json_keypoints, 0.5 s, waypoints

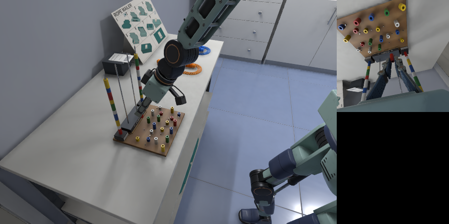R 640 -126 899, 49 -11 -87, 24 97 1, 12. Camera 482 362 1379, 9 -71 -70, -99 -11 -1
{"arm": {"points": [581.3, -111.9, 1003.3, 635.7, -141.2, 899.2, 643.6, -109.9, 899.5]}}

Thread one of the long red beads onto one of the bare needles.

{"arm": {"points": [591.0, -113.5, 1121.0, 644.7, -141.1, 1016.2, 651.9, -112.7, 1016.5]}}
